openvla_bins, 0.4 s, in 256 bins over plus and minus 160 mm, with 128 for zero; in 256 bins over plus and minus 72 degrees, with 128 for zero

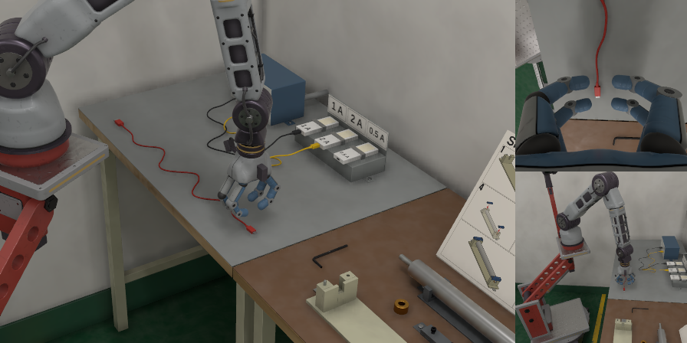R -22 81 1881, -5 83 55, 80 -30 52, 28, tips 19 -22 131, 18 22 130, -18 22 131, -18 -22 130. Base. Camera 1096, 2 -85 -52

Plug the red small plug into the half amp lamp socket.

127 135 126 128 129 128 57 128 128 128 128 128 128 128 128 128 128 128 128 128 128 128
